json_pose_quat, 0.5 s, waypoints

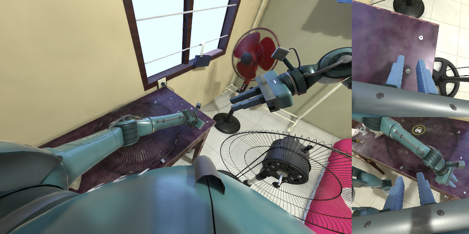R 419 -113 1138, -1 76 -64, 100 1 0, 24. L 608 -40 789, 52 -37 -77, -58 -81 0, 23. Base. Head 11 49. Camera 106 16 1394, 65 13 -75, 20 -98 0
{"right": {"position": [0.419, -0.113, 1.138], "rotation": [0.300, -0.639, -0.643, -0.297], "gripper": 0.024}, "left": {"position": [0.608, -0.040, 0.789], "rotation": [0.104, 0.895, -0.289, 0.322], "gripper": 0.023}, "base": [0.000, 0.000, 0.000], "head": [0.200, 0.850]}

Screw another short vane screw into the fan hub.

{"left": {"position": [0.602, -0.037, 0.770]}, "head": [0.201, 0.847]}
